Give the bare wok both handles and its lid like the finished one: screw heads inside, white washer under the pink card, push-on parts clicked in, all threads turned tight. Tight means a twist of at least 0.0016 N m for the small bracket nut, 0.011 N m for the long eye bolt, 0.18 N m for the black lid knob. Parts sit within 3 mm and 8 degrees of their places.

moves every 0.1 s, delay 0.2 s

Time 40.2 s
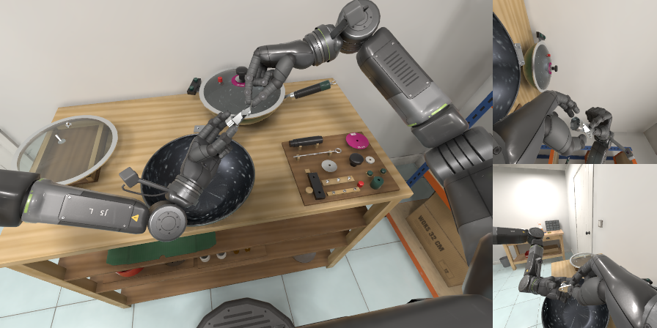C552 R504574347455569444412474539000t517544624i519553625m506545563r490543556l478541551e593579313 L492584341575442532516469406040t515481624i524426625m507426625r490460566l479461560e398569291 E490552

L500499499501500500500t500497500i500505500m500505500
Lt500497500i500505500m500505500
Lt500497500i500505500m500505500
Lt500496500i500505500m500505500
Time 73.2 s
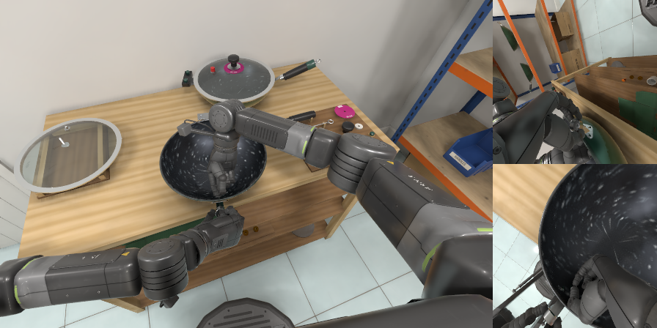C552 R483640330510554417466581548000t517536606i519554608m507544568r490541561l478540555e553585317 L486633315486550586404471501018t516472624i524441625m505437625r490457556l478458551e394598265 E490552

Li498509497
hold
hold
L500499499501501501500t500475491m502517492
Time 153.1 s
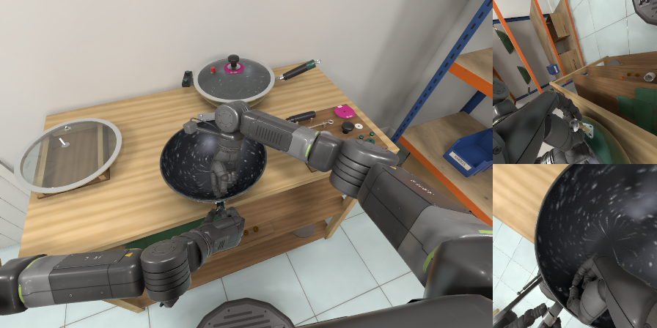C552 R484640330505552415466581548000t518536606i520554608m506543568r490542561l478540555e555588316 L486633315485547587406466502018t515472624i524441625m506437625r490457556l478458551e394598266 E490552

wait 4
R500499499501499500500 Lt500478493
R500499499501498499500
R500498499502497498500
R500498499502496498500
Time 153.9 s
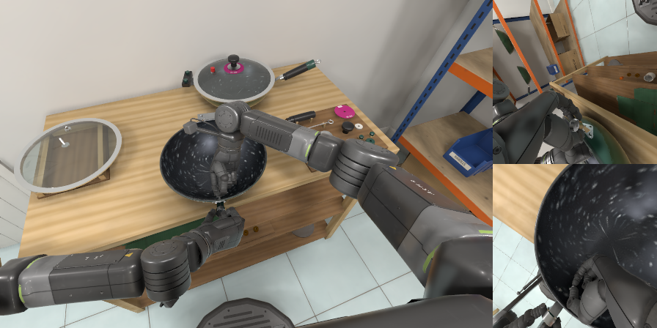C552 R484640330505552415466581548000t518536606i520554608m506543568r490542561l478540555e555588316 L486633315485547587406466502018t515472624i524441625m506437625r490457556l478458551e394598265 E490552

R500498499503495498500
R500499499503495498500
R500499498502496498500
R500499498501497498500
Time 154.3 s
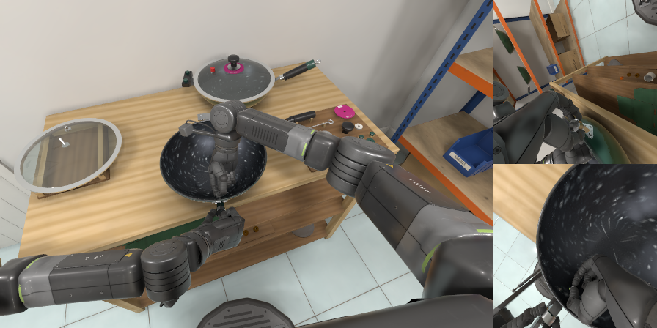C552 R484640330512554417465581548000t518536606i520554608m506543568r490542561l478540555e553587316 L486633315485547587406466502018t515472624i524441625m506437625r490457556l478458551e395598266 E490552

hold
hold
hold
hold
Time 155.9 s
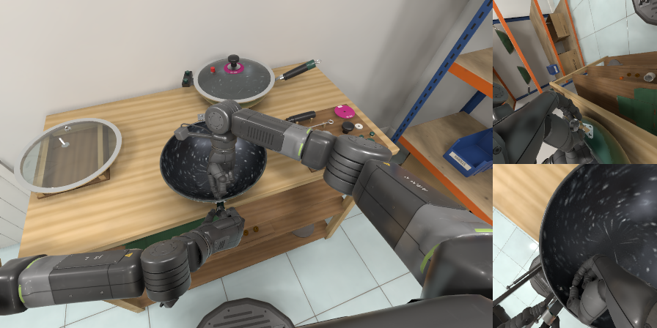C552 R484641330517556419465581548000t518536606i520554608m506543568r490542561l478540555e552586316 L486633315485547587406466502018t515472624i524441625m506437625r490457556l478458551e395598265 E490552

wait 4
R500499499
R500500499
R500500498
R501500497
R501500498
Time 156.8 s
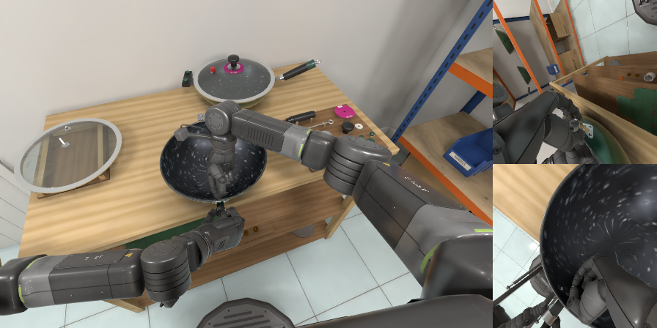C552 R484641329517556419465581548000t518536606i520554608m506543568r490542561l478540555e552586316 L486633315485547587406466502018t515472624i524441625m506437625r490457556l478458551e395598265 E490552

hold
Lt501477492m500515493
hold
hold
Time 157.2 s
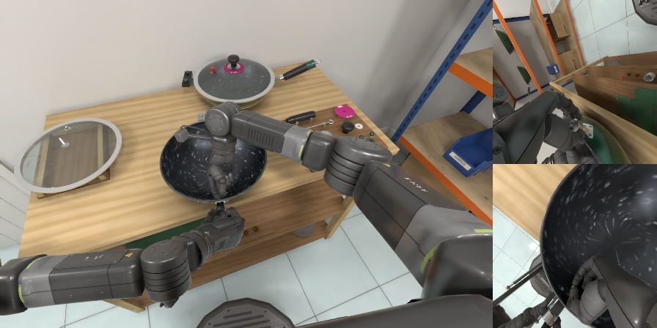C552 R484641329517556419465581548000t518536606i520554608m506543568r490542561l478540555e552587316 L486633315485547587406466502018t515472624i524441625m506437625r490457556l478458551e394598265 E490552

hold
Li498506498
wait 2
R501499498
hold
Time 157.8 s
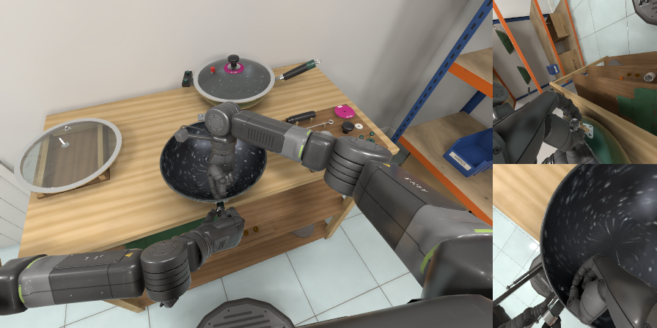C552 R484641329517556419465581548000t518536606i520554608m506543568r490542561l478540555e552587316 L486633315485547587406466502018t516472624i524441625m507437625r490457556l478458551e395598265 E490552

R501500498
R501500498
hold
hold
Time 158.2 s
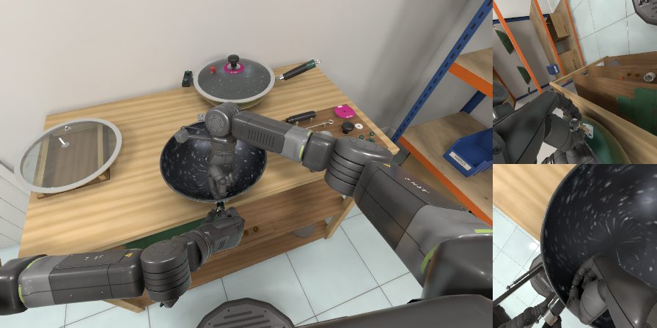C552 R484641328517556419465581548000t518536606i520554608m506543568r490542561l478540555e552587316 L486633315485547587406466502018t516472624i524441625m507437625r490457556l478458551e395598265 E490552

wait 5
Rt500501500i500499499
Rt501500500i500499500
Rt500499500i500501500
Rt500498500i500502500
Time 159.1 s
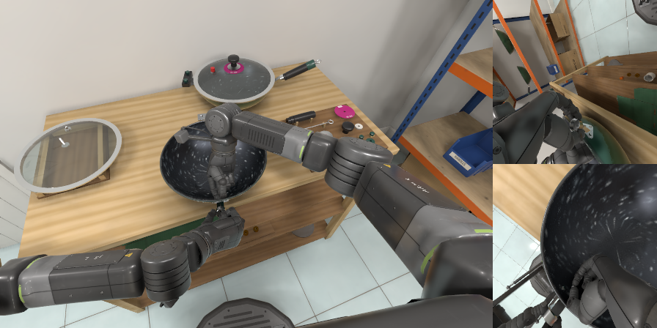C552 R484641328517556419465581548000t518536606i519554608m506543568r490542561l478540555e552587316 L486633315485547587406466502018t516472624i524441625m507437625r490457556l478458551e395598265 E490552

Rt500498500i500502500
Rt500498500i500502500
Rt500498500
Rt500498500
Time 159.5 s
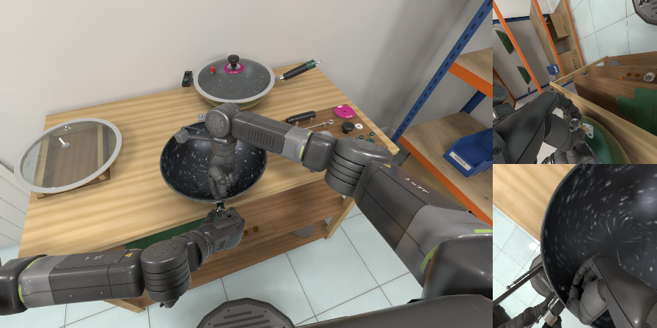C552 R484641328517556419465581548000t518534606i519556608m506543568r490542561l478540555e552587316 L486633315485547587406466502018t516472624i524440625m507436625r490457556l478458551e395598265 E490552

hold
Rt500498501
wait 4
R499495504
R499490510
R504478516t500501500i500502500m500500502r500500501l500500501
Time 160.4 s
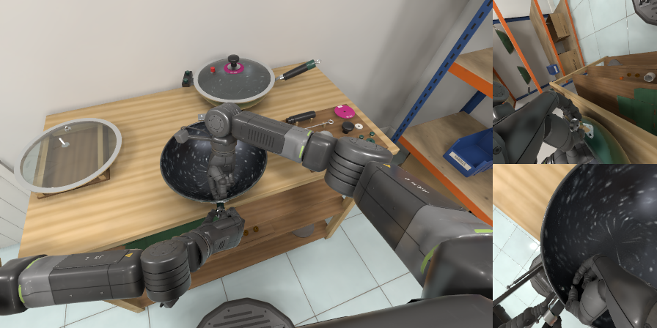C552 R484641328517556419465581548003t518532606i519557608m506543568r490542561l478540555e552587316 L486633315485547587406466502018t516472624i524440625m507436625r490457556l478458551e395598265 E490552

R511468518t499503500i499502500m500500503r500500502l500500502
R520458519501500501500m500500504
R529455518501498503500t500502500m500500503r500500502l500500502
R538463521501495509500m500500502r500500502 L501499499
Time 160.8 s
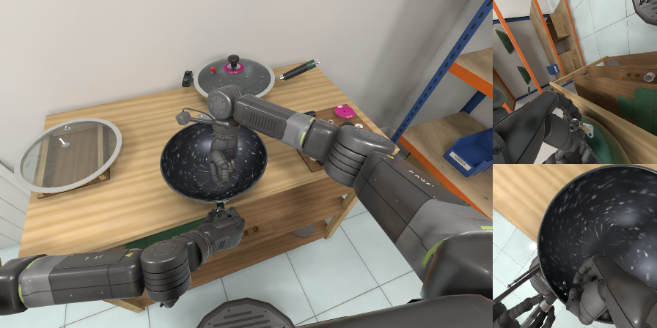C552 R486632335517556419465580548002t517534606i519558608m506543571r490541562l478540557e552582318 L486633315485547587406467502018t516472624i524440625m507436625r490457556l478458551e395598265 E490552

R544476524502492515500m500500502r500500502l501500501
R549486526505490519500e544495496
R550491525507489520500r500499501l501499501
R551494526510489519500
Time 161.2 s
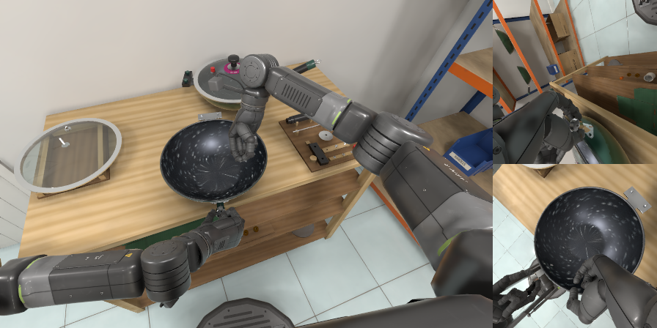C552 R502618345514561422450572547001t518535607i518559608m507543574r490541564l478540558e565577320 L486633315485547587406466502018t516472624i524441625m507437625r490457556l478458551e395598265 E490552

R550496526512490518500r500499501
R549498525514491516500
R550500525516491515500
R550503525518491513500
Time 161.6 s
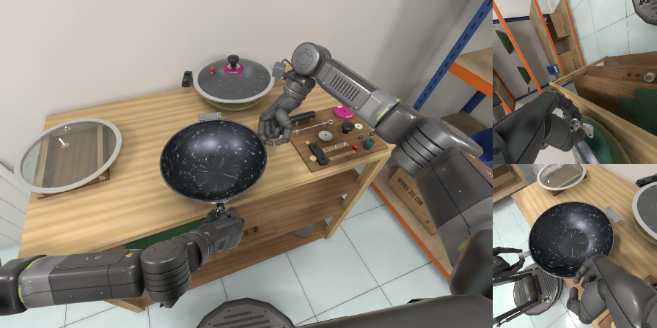C552 R523617357506575434426548547001t518535606i518559608m507543574r490540566l479539559e581576316 L486633314485547587406466502018t516472624i524441625m507437625r490457556l478458551e394599265 E490552

R549504524520491511500 Lt499478492i499505498
R549506524521492508500
R547508523522493506500e523499486
R547510523523493504500e521499486
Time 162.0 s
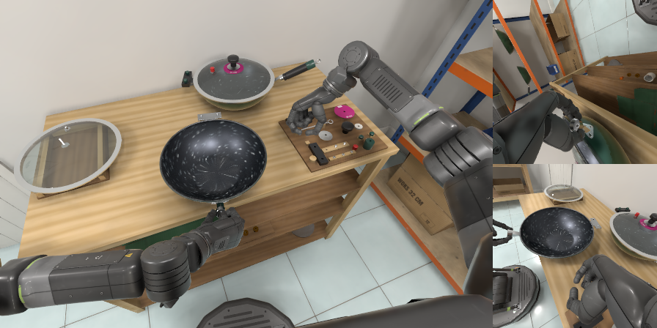C552 R543619368498590457414521546001t518535606i518559608m507543574r490540566l479539559e593577310 L486633314485547587406466502018t515472624i524440625m507437625r490457556l478458551e394599265 E490552

R545512522523493502500e518501486
R543514521523494499500
R541516520522495497500
R534521516518496497500
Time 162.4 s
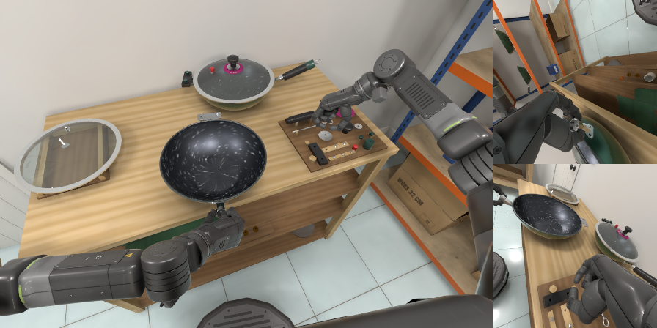C552 R563625380497599487409502541001t518535606i518559608m507543574r490540566l479539559e602577304 L486633315485547587406466502018t515472624i524441625m507436625r490457556l478458551e394599265 E490552

R526528512514496497500
R514532506509498498500
R504531502504499499500
R500524500
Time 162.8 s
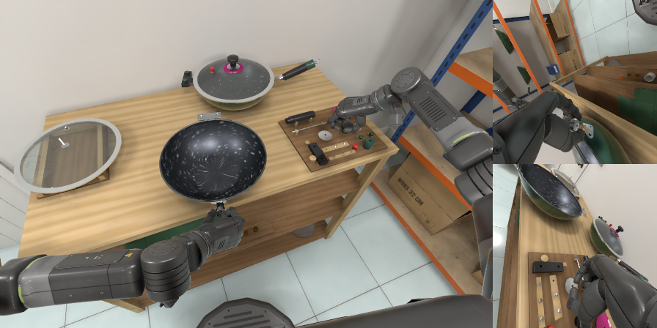C552 R577635387500599511406496535001t518535606i518559608m507543574r490540566l479539559e604580301 L486633315485547587406466502018t515472624i524441625m507436625r490457556l478458551e394598265 E490552

R499517499
R499508499
hold
hold
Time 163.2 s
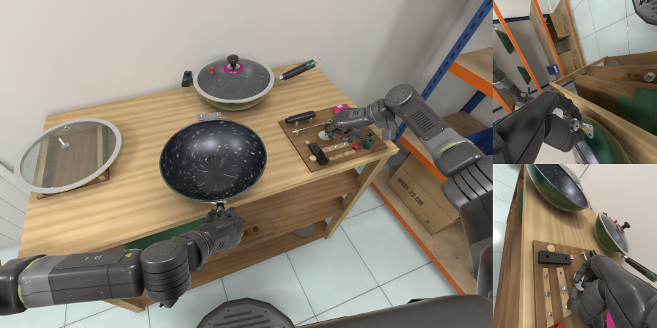C552 R577645387501599512406496535001t518535606i518559608m507543574r490540566l479539559e601584301 L486633315485547587406466502018t515472624i524441625m507436625r490457556l478458551e394598265 E490552

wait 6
R498498499
hold
hold
hold
